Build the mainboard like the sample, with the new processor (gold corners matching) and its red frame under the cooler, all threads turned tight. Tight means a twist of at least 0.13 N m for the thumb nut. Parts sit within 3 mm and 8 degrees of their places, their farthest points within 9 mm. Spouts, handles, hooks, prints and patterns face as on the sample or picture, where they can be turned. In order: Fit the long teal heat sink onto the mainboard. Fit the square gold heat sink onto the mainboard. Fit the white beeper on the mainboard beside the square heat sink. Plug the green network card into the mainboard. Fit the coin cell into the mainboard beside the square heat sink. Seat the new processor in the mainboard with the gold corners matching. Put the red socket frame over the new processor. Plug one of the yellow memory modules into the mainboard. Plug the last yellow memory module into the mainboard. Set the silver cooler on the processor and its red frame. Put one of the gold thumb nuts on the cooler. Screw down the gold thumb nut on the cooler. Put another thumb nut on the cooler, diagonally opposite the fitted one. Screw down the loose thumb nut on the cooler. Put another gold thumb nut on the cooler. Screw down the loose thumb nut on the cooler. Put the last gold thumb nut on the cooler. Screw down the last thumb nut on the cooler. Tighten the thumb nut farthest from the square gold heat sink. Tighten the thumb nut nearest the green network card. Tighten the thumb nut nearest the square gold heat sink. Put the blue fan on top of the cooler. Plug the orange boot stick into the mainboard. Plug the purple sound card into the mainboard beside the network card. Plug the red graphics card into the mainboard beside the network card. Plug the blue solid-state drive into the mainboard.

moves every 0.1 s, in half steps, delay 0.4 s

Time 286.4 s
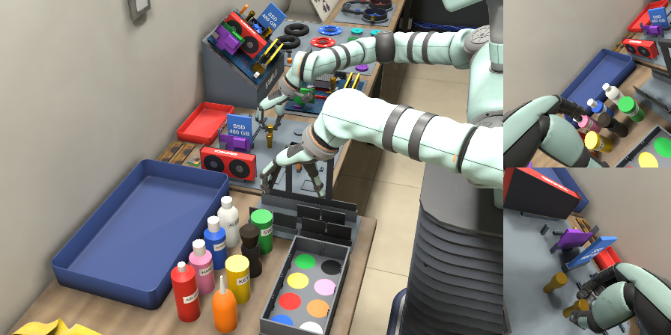C536 R504703575499600500400499500014t513525605i520551605m505551606e590663616 L512654440506600498594494466080t513510603i518411604m503410605e591609388

R501494501
R501478501t501509497i499497498m500495498
R504460501t501510497i499495498m500494497
R507442507500498500500t500511497
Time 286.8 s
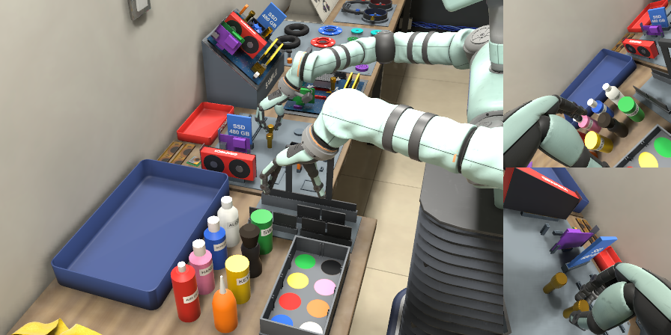C536 R504703575499600500400499500014t513524605i520548606m505552605e590663616 L512655440506600498594494466080t513510603i518411604m503410605e591609388

R511436518500494500500
R522448541500486500500m499493497
R534466562499478499500t501513496i499495498
R542476580499472499500t501515495i499494498m499492496
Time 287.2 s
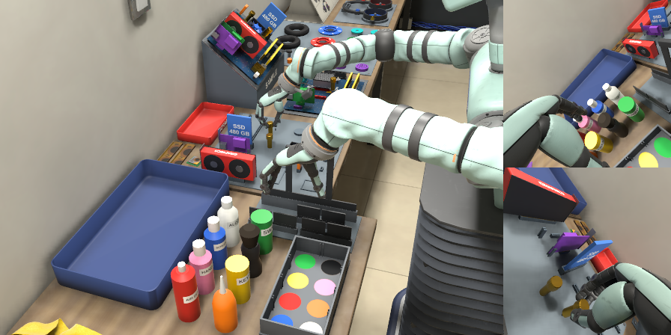C536 R504699575499600500400499500011t513526604i520549605m506551606e590661616 L512655440506600498594494466080t513510603i518411604m503410605e591609388

R548480591500470500500m500491496
R551482593500470500500t501515495
R550482592500468500500
R547482592500468500500
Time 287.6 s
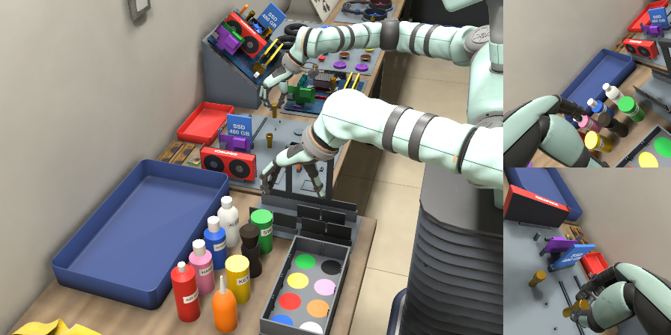C536 R509688583500600500401500490011t513527604i520549605m505551605e596656622 L512655440506600498594494466080t513510603i518411604m503410605e591609388

R547482592500468500500
R548482591501468499500
R548484591501468499500
R547484589500468500500
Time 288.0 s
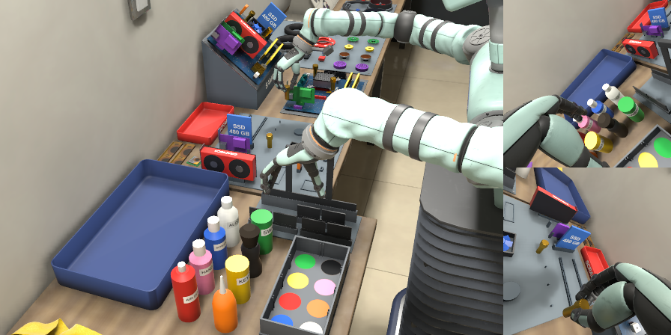C536 R519685603499600500406499467010t513527604i520548605m506551605e610654632 L512654440506600498594494466080t513510603i518411604m503410605e591609388

R545488582500470500500
R538506571501476499500
R530528556501480499500
R521544534501488499500
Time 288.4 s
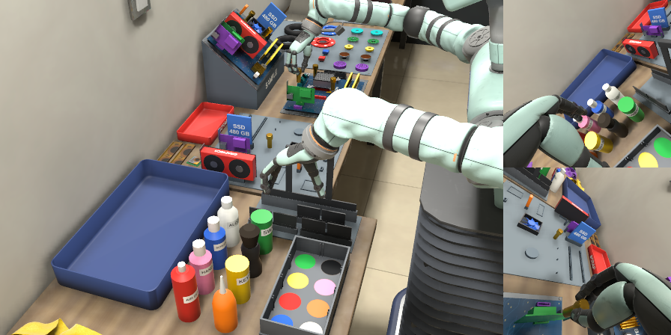C536 R529681623499600500417499445010t513527604i520548605m506551605e619653635 L512654440506600498594494466080t513510603i518411604m503410605e591609388

R511552515501494499500
R504542504t500513496i499495498m499492496
R503528500t500510497i499497499m499493497
R501512499
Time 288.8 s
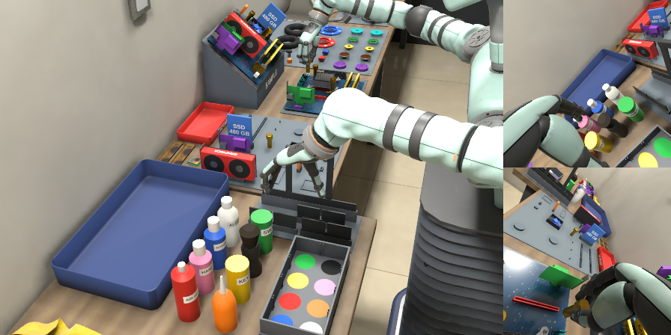C536 R537683639499600499429498430010t513527604i520548605m506551605e620653636 L512654440506600498594494466080t513510603i518411604m503410605e591609388

hold
hold
hold
hold
